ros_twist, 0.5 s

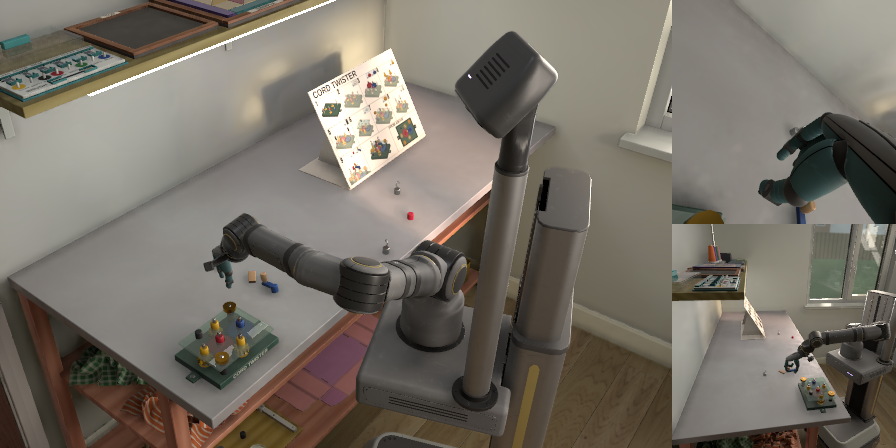R 529 29 84, 0 0 -100, 72 -69 0, 16, tips 13 20 105, 13 60 106, 5 36 62. Base. Camera -91 1171 1110, 25 -79 -57, -95 -30 0

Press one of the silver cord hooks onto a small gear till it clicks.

twist: {linear: {x: 0.060, y: -0.089, z: -0.010}, angular: {x: 0.00, y: 0.02, z: 0.73}}
gripper: {position: 0.002}
thumb: {thumb_x: 0.001, thumb_y: 0.015, thumb_z: -0.001}
index: {index_x: 0.001, index_y: -0.013, index_z: -0.001}
middle: {middle_x: 0.000, middle_y: -0.001, middle_z: -0.001}
cmd_vel: {linear: {x: 0.000, y: 0.000}, angular: {z: 0.000}}
